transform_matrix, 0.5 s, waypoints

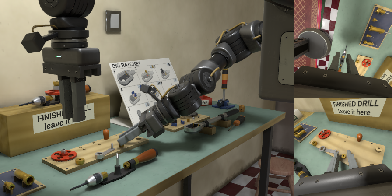R 572 37 741, 64 51 -57, 62 -78 0, 25. L 441 295 888, -1 0 -100, 100 2 -1, 22. Camera -28 627 1033, 64 -74 -20, -76 -65 0
right matrix: 0.445 0.621 0.645 0.572 0.348 -0.784 0.514 0.037 0.825 -0.004 -0.565 0.741; gripper: 0.025
left matrix: -0.015 1.000 -0.006 0.441 1.000 0.015 -0.005 0.295 -0.004 -0.006 -1.000 0.888; gripper: 0.022

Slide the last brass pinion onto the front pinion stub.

right matrix: 0.450 0.614 0.648 0.572 0.344 -0.789 0.508 0.037 0.824 -0.005 -0.567 0.732; gripper: 0.009
left matrix: -0.015 1.000 -0.006 0.441 1.000 0.015 -0.006 0.295 -0.006 -0.006 -1.000 0.888
